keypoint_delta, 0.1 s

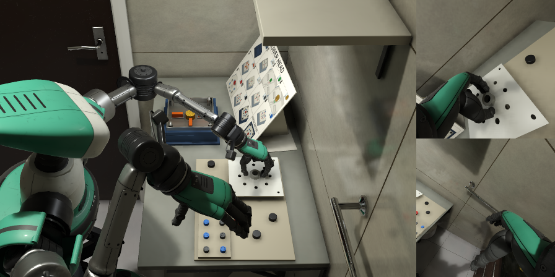R 8 669 491, 0 100 0, 100 0 1, 96, tips 15 -12 123, 21 106 124, 4 106 125, -13 107 122, -28 104 102. L 162 1105 1003, 2 100 0, -100 2 0, 42, tips 15 -18 124, 23 -75 126, 7 -75 125, -10 -40 66, -21 -39 60. Base. Camera 1154, 1 69 72, 100 -1 0

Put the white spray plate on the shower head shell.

R500500500 L500502500496501500505501500t500500500m500500500r500500500l500500500 B500500500
